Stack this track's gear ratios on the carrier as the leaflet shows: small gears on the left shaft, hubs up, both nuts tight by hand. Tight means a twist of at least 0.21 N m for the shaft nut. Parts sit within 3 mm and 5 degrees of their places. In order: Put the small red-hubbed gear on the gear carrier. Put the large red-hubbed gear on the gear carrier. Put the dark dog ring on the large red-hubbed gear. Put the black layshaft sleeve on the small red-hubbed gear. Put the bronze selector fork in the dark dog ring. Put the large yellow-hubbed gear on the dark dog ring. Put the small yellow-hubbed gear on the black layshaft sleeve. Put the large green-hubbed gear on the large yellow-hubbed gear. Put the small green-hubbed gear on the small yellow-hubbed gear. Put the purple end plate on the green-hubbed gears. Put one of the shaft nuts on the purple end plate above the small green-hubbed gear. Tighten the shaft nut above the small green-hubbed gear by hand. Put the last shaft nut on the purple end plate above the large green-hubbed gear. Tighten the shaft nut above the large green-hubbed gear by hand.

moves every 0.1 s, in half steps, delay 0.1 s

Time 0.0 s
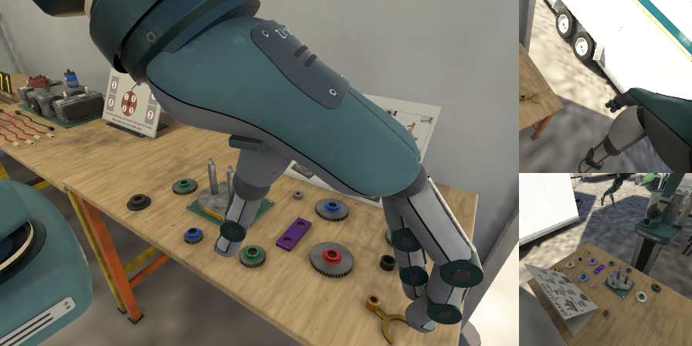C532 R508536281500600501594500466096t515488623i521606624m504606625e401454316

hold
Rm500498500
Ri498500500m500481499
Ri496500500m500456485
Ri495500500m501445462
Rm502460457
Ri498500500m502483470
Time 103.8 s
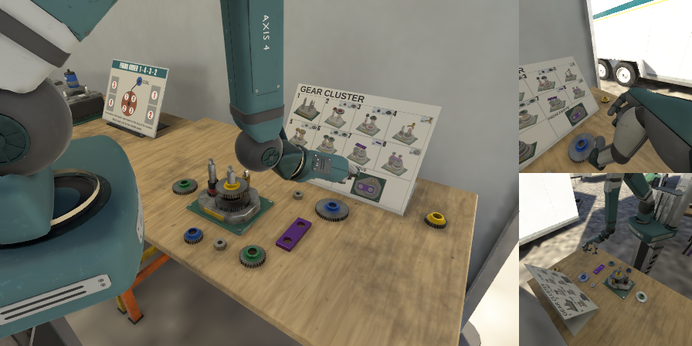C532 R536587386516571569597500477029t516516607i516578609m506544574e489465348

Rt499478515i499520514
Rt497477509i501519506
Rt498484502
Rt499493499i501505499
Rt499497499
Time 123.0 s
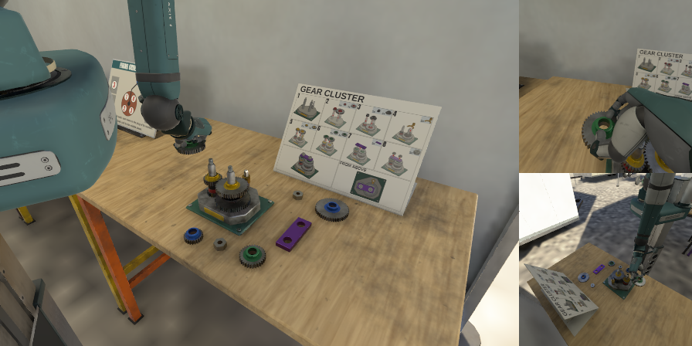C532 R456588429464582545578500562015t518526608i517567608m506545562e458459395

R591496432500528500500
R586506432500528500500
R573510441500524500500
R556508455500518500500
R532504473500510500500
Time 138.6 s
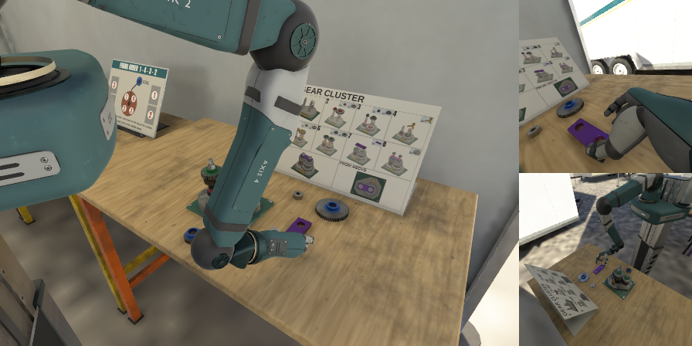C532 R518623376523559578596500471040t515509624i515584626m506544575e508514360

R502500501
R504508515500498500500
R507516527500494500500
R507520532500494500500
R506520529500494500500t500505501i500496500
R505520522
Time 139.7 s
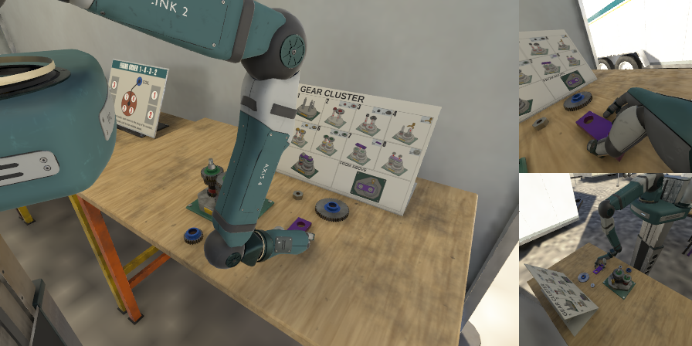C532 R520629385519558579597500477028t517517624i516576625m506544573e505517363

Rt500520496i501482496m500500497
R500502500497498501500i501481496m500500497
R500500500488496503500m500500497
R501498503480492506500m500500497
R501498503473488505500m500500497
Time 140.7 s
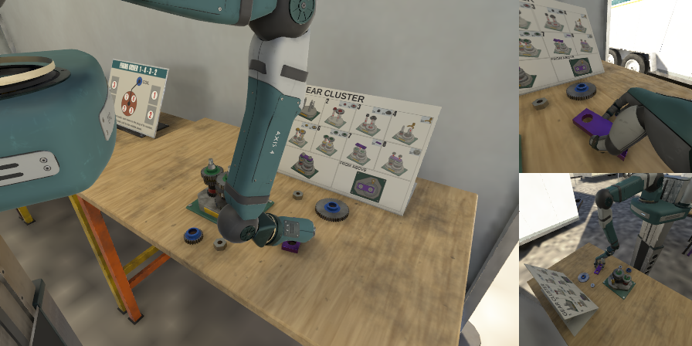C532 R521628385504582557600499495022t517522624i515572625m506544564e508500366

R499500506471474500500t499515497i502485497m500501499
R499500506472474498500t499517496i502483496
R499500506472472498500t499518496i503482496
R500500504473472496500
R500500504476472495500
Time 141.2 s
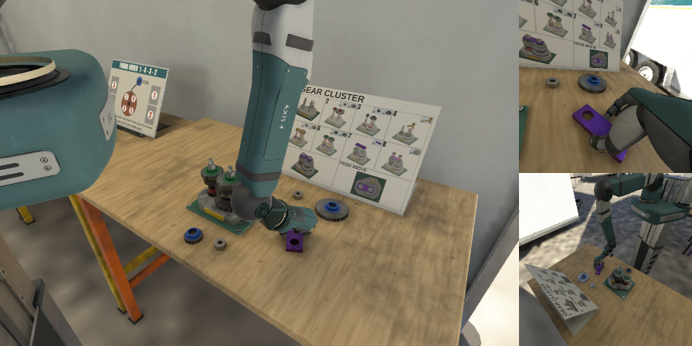C532 R520628385494594533598500519022t517522624i516572625m506545563e507492367

R500500504477472494500
R500500504477470492500
R500502504480470491500t499515497i501483496
R498502504480470491500t499517496i501481495
R498502504481470489500
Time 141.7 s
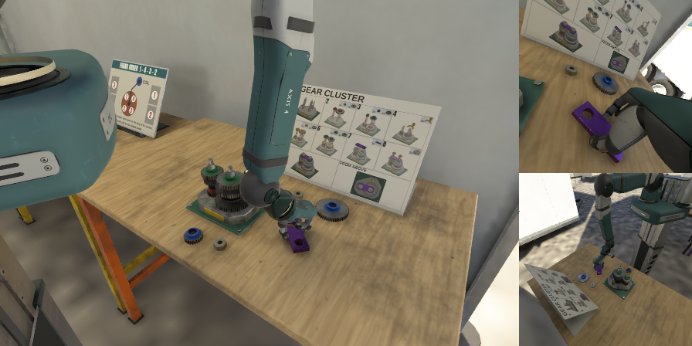C532 R520628386495599511589500545022t517522624i516572625m506545563e506489369

R498502504483470488500
R498502504483470488500
R497502503485474489500
R497502501491480491500
R497500501495490496500
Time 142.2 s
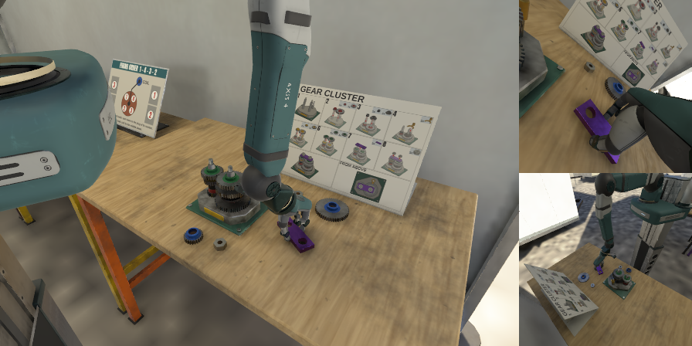C532 R520628386504600496575500566021t517522624i515572625m506545563e505488370

R500500500t499513497i502486497
Rt500504499i501495499
Rt501499500i500501500
Rt501497500i500503500
Rt501496500i500505500
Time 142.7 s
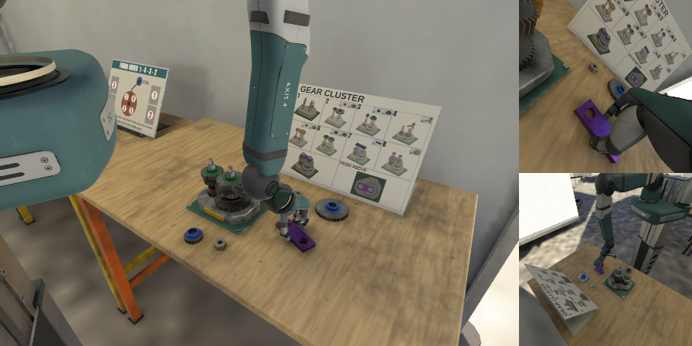C532 R520628386505600495573500568025t516520624i515574625m506545563e505488370

Rt500488500i500512500m500499505
Rt499489500i500509500m500498507
Rt498491500m500498507
Rt499498500m500500506
Rm500501504
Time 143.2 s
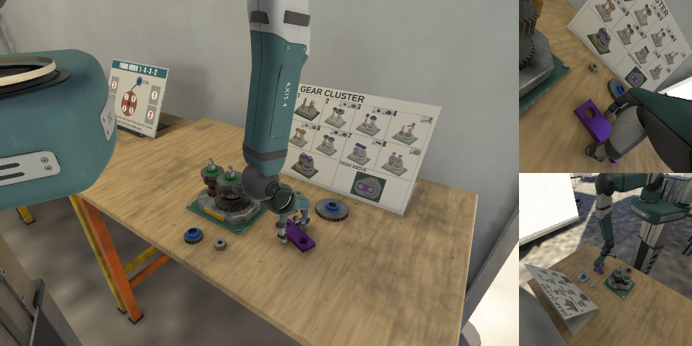C532 R520628386505600495573500568040t515508624i515584625m506543570e505488370

Rm500501503
Rt500501500
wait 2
R501484498503506503500
R501472498506514507500
R503478497511520509500
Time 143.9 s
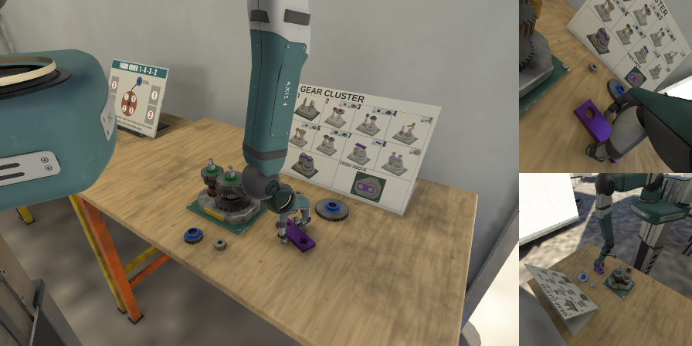C532 R520626386503600496575500566040t515509624i515584625m506544574e505484370

R503496497513524510500t500505500i500494500
R503516497510518507500
R501528498505508502500i500494500
R501522498502504501500t500504500i501496500
hold
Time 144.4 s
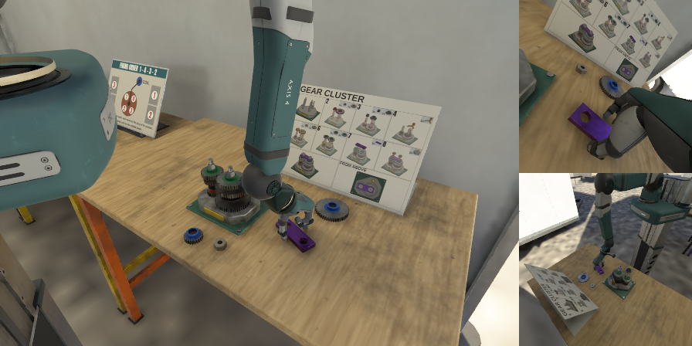C532 R520628386497600504584500555033t515513624i515579625m506544574e506487369

R499500497500500500500t500504500
Rt500506500i500493500m500500499
Rt501513498i501485498m500500497
Rt501519496i502480495
Rt501517496m500500497
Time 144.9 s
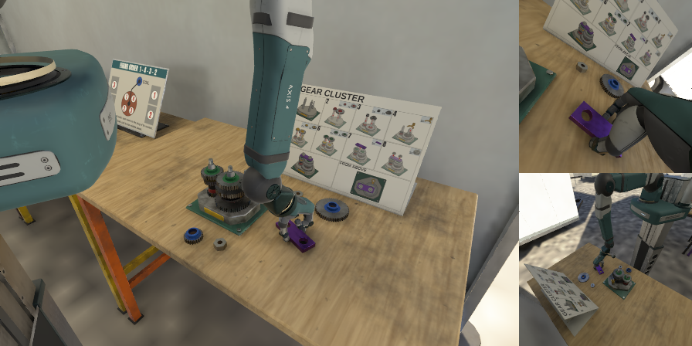C532 R521628385497600504584500554022t515521624i516571625m506544572e506488369

Rt501518496i502482495m500500497
Ri502482496m500500497
Rm500500497
R499496502m500500497
R493474506500498500500
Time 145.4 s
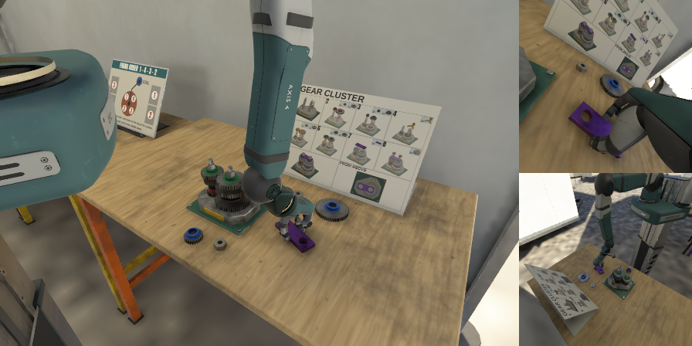C532 R520628385497600504584500554021t515521624i516570625m506544567e506488369

R483446512500496500500m500500497
R470426522502494501500
R458420529502490501500
R454420534502488501500m500501498
R453422536501488503500
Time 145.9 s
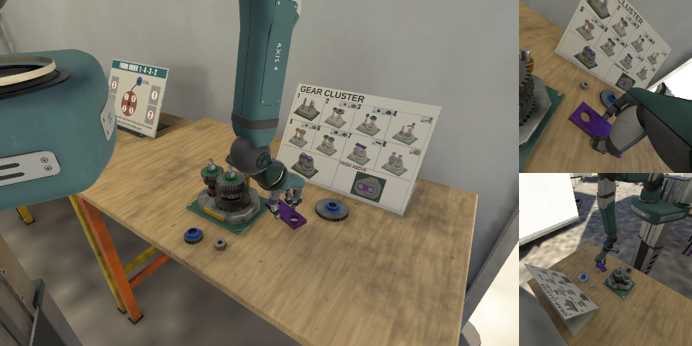C532 R512610391497600506580499560021t515521624i516570625m506544564e499469373

R450422537503488503500
R448422538503488503500
R443428538503486503500
R440434541503484503500
R431454545503484503500
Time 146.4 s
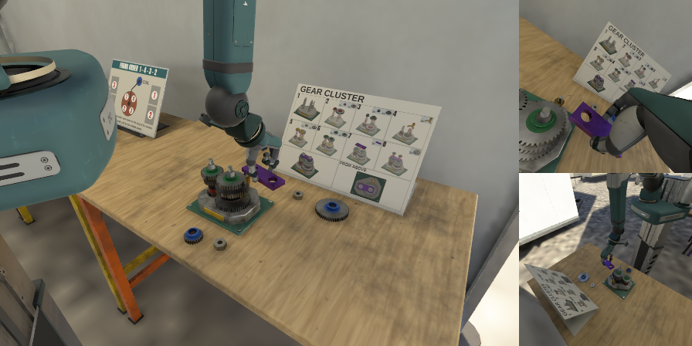C532 R498589401494600507572500570022t515521624i516570625m506545562e484449376

R423476548503482503500
R418492548503480503500
R417500548503480503500
R429502540503484503500
R445502530503488503500
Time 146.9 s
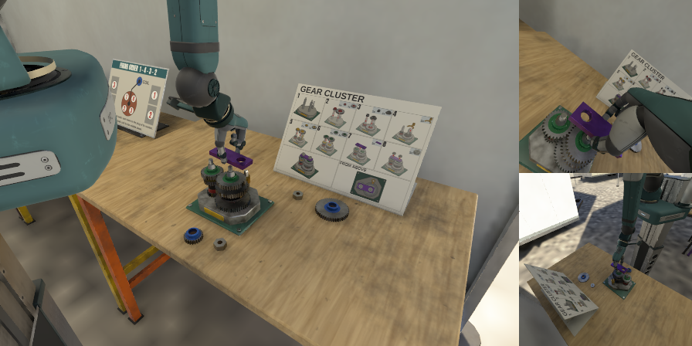C532 R478587413490599508559500581022t515521624i516570625m506545562e470447384

R468500516501494503500
hold
hold
hold
hold
hold
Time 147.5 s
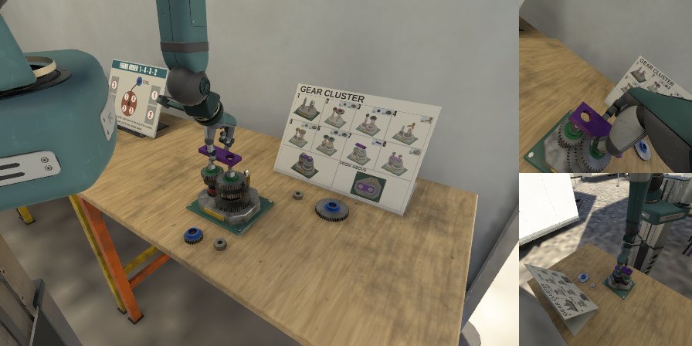C532 R474587415488599508557500582022t515521624i516570625m506545562e467447385

R499500502
hold
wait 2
R501512498502502501500
R500524496503504503500
R501526498501504503500
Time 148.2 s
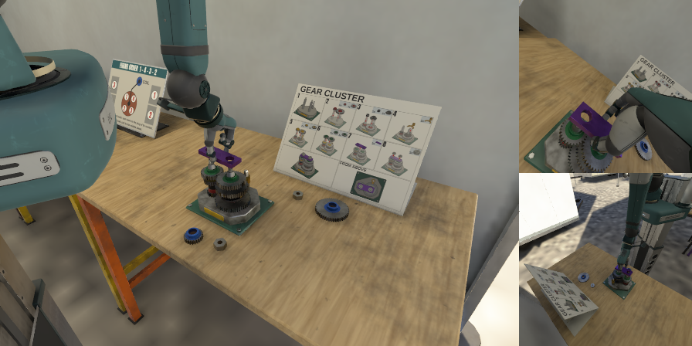C532 R474589415487599509558500581022t515521624i516570625m506545562e468450387

R501524498
R501524498
R500524500
R500524500
R500522500
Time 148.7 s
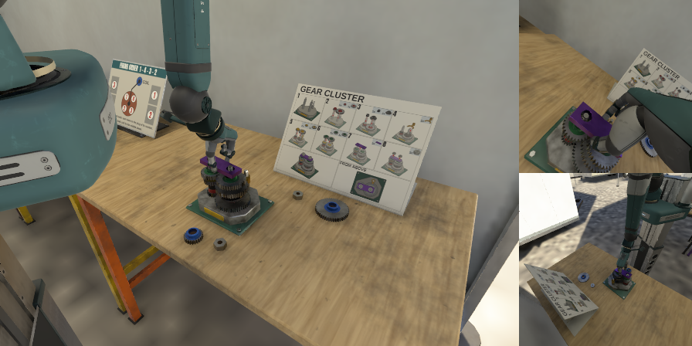C532 R474596415487599509558500581022t515521624i516570625m506545562e469455389

R500512500
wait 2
Rt502514498i501486497
R500498500t500505499i500495499
Rt500499500i500501500
Rt500497500i501503500
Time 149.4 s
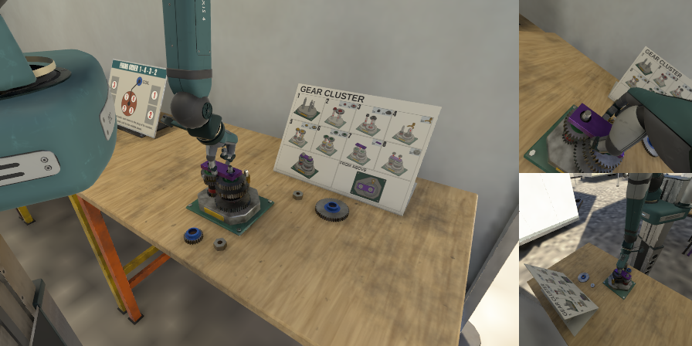C532 R474598415487599509558500581023t515520624i515571625m506545562e469458390

Rt500495500i500505500
Rt500495500i500507500m500499505
Rt500497500m500499506
Ri500503500m500501507
Rm500500506
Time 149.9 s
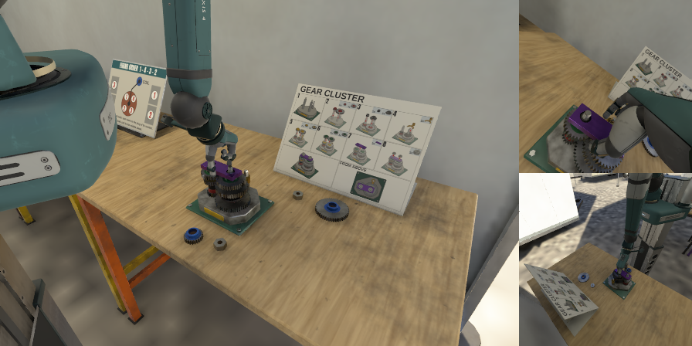C532 R474598415487599509558500581032t515515624i515579625m506544568e469458390

Rm500500505
hold
Rm500500502
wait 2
R498480490500494496500t501499500i500501500
R497464479499488488500t501504500i500496500
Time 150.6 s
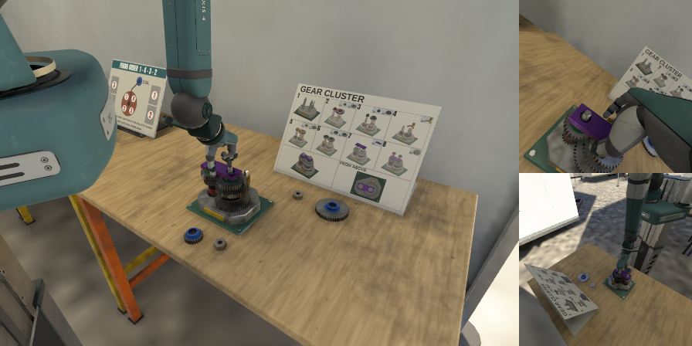C532 R474597415487599509558500581032t515514624i515579625m506544574e469457390

R493462468499480484500t500505500i500495500
R492470459497476479500t500504500i500497500
R491478456496472476500t500506499i500494499m500500499
R490486456496472476500t500500501i499500500m500499500
R490500456496472476500t500499500i500501500
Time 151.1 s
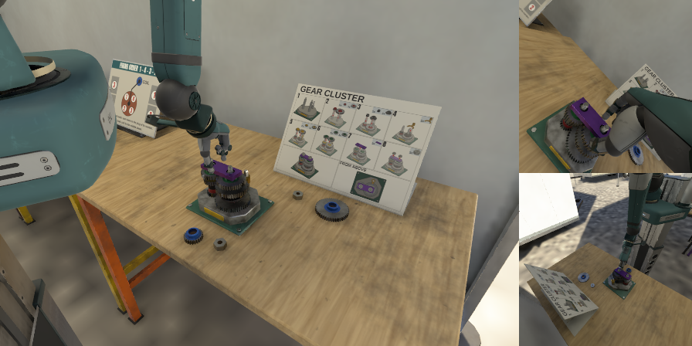C532 R472589405504600505539493592023t515520624i515573625m506544574e468451387

R490516456496474476500m500500501
R490532456496474474500t500499500
R490542456496474474500
R488550455495474473500
R488556455495474473500
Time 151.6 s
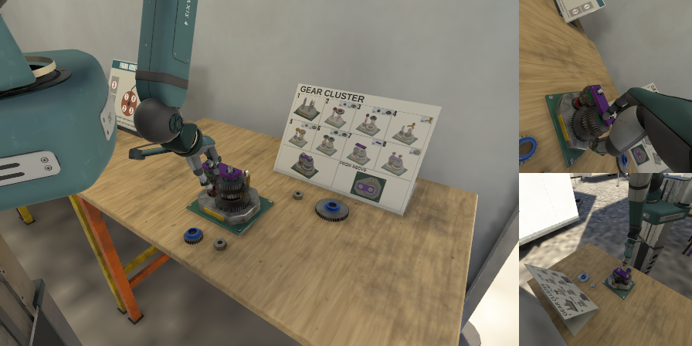C532 R470596393527596506512491599026t515518624i515575625m506543575e471468393

R490562456495474473500
R490564456495474473500
R490566456496476474500
R489564457496476474500
R489552462495480478500
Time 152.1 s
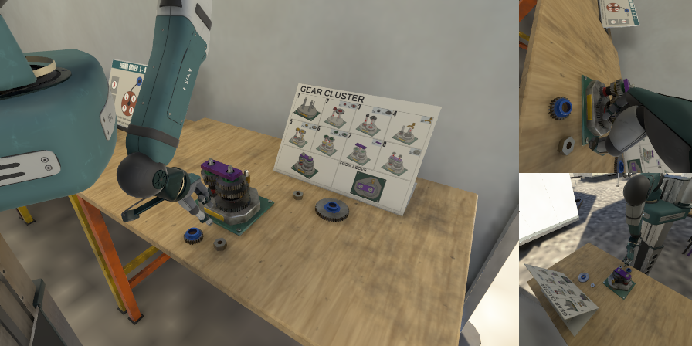C532 R468613381548587510486496599026t515518624i515575625m506543575e472498396

R493538473496486485500
R496522485498492490500
hold
hold
hold
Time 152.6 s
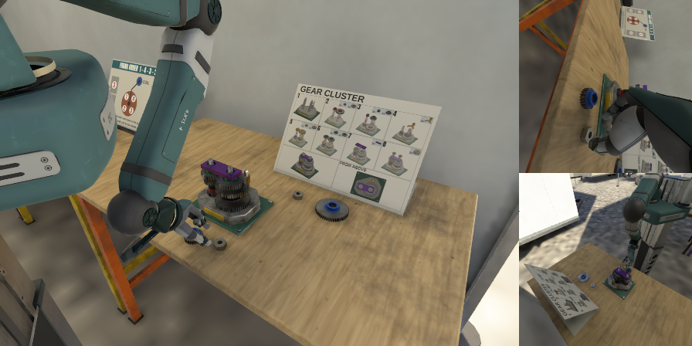C532 R467619376556582514476500597026t515518624i515575625m506543575e471507395

R513512501499506502500
R524524505499510502500
R526530505500510500500
R523530504500508500500t500505500i500496500
R516526503500506500500
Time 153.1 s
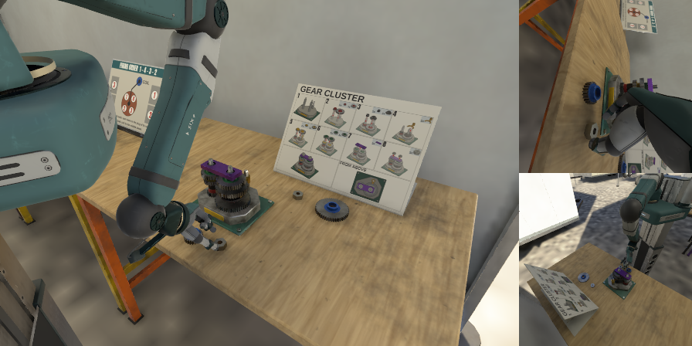C532 R472625377556582510482500598026t515518624i515575625m506543575e476509392

R508520502t500505500i500496500
R504510500m500500499
Rt500507499i500494499m500500497
Rt500502500i500498500m500500499
R500500500t500506499i500494499m500500499
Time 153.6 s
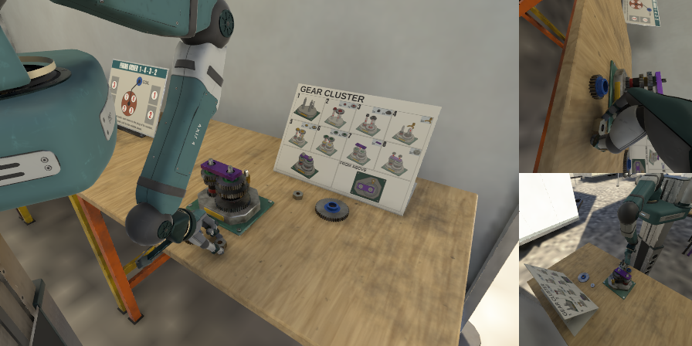C532 R474628377557582509484500599015t515526624i516568625m506543573e477511391

Rt500498500i500497500m500500502
Rt500499500i500502500
Rt500504499i500498500m500500501
Rt501510498i501493498m500500497
Rt501513497i501489497
Rm500500497
Ri501490498m500500497
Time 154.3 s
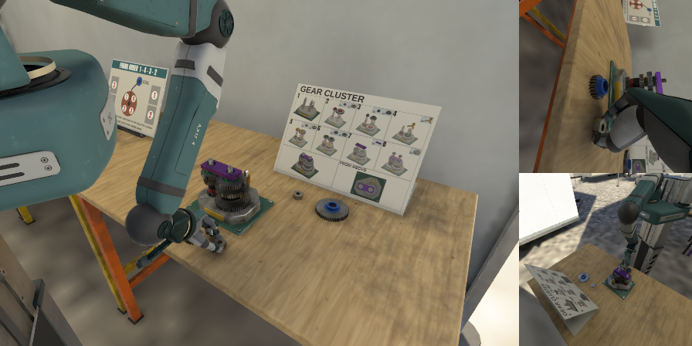C532 R474628377557582509484500599012t516528624i516567625m506543571e476511391

Rm500500497
Ri501489497m500500497
Rt501511497m500500497
R499494502
R498468510500498500500t500512497m500500497
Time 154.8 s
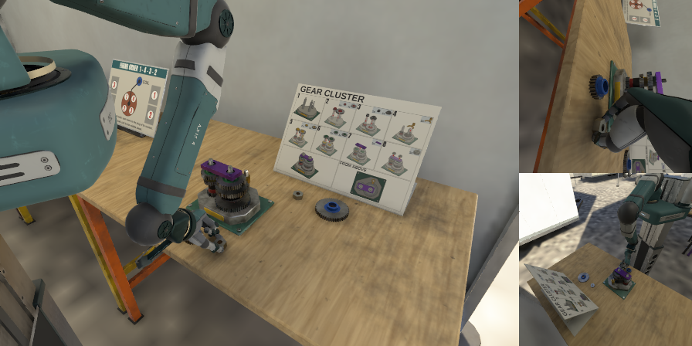C532 R473628377557582509484500599012t516528624i515566625m507543567e476511391

R496438523500494500500
R495420540500492500500
R494412552500490500500m500501498
R493408558500488500500
R491410562500488500500
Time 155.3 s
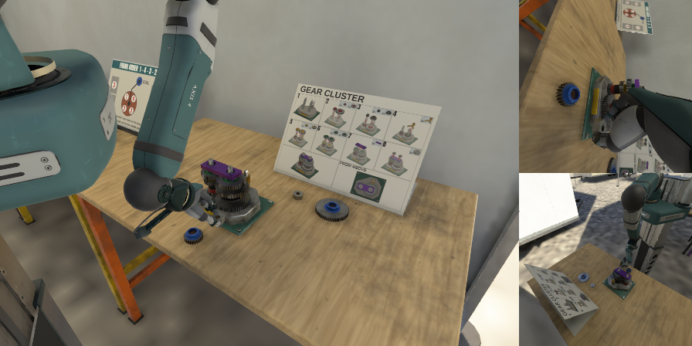C532 R472609387556582513477500597012t515528624i515566625m507544563e471485396

R488416569500488500500
R485426577500486500500
R482446587501486498500
R479466594502486501500
R479484585500488500500
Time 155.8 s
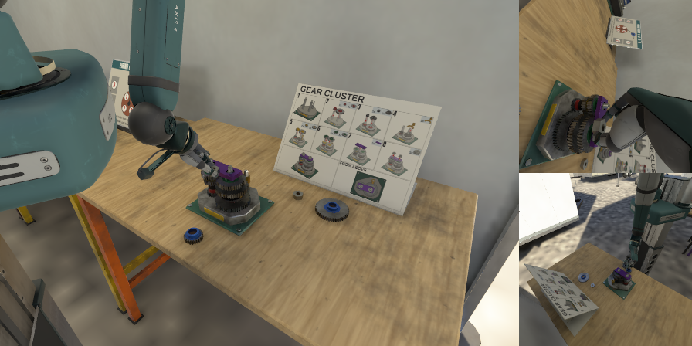C532 R469590408554582520465500594012t515528624i515566625m507544563e459458394

R481494566500490500500
R488498536
hold
hold
hold
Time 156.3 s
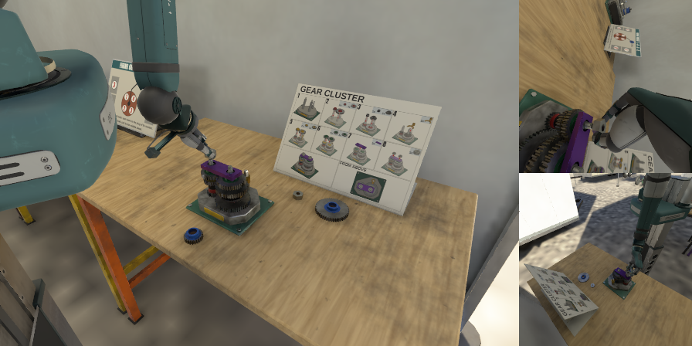C532 R466589420552582523460500592012t515529624i515566625m507544563e455456394

R496510498
R496518498500498500500
R498522499
R498520499
R499512497
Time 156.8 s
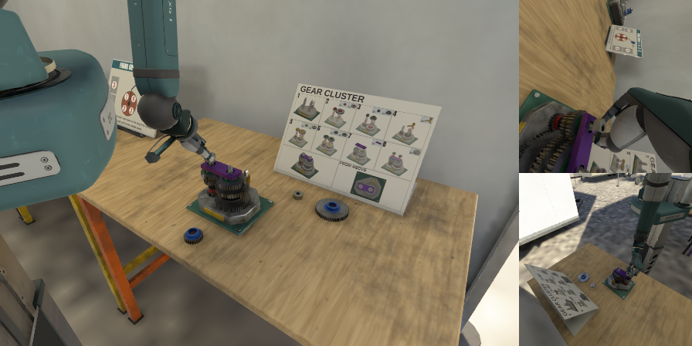C532 R465592420552582523459500591012t515528624i515566625m507544563e455459395

hold
R500502500500500500500
hold
Rt502509498i502492498
R498500499t501503500i501497500
Rt500499500i500501500
R500500500t500497500i500503500
Rt500496500i500504500
hold
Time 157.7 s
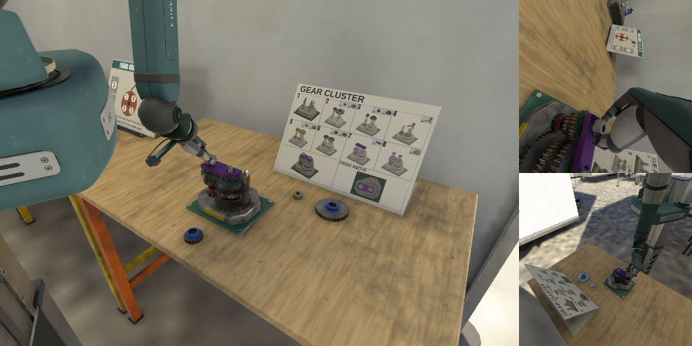C532 R465593420552582523459500591016t513526624i515569625m507544563e456461396

Rt501496500m500499503
Ri500502500m500499506
Rt501497500m500500506
Rm500500506
Rm500500506
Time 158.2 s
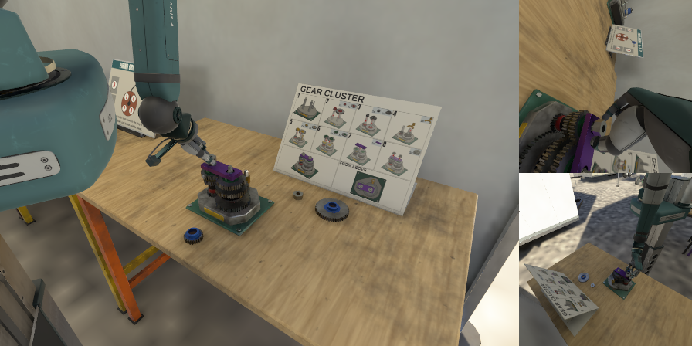C532 R465593420552582523459500591022t514521624i515572625m507544569e456461396

hold
Ri500501500
hold
hold
R500500500498506505500t501487500i500513500
R502498501495510511500t501476500i500524500
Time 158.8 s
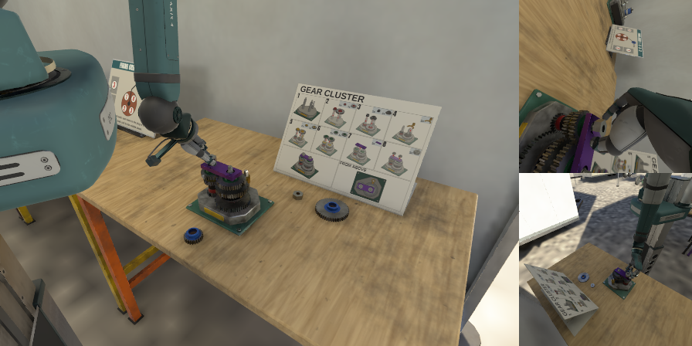C532 R465593420552582523460500591024t515520624i515574625m507543574e456460396

R502498501493514515500t500470499i500529499
R501500498494516517500
R502498496495516515500t500490498
R502498495495516515500
R502500492495518515500
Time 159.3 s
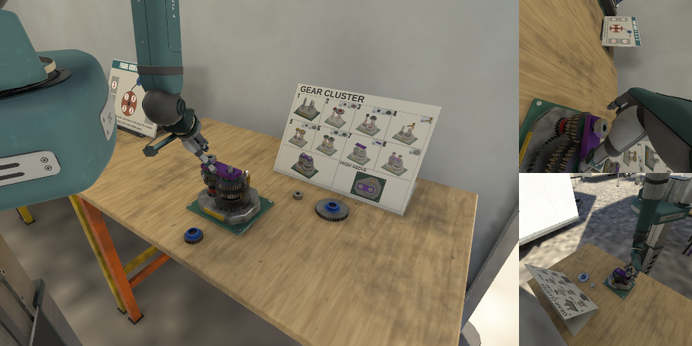C532 R465593419543589513471500596070t515489623i515605624m507543574e456457394

R501500494497518516500
R500498496498516514500
R500498496498516514500
R499500493497518516500
R499500493497518516500
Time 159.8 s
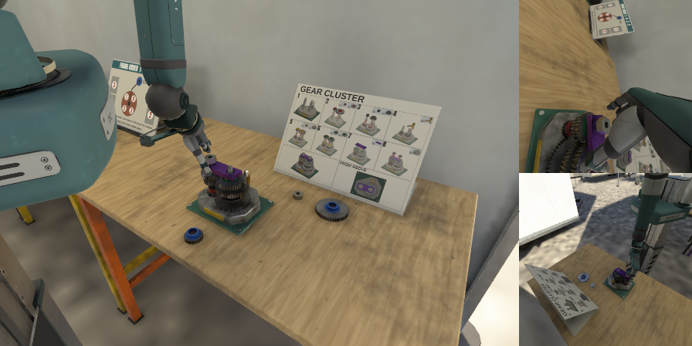C532 R465593417530595504489499599071t515488623i515604624m507543574e458454393

R499500493500518515500
R498502495500518513500
R498502495500518513500
R496500494500518513500
R496500494500518513500
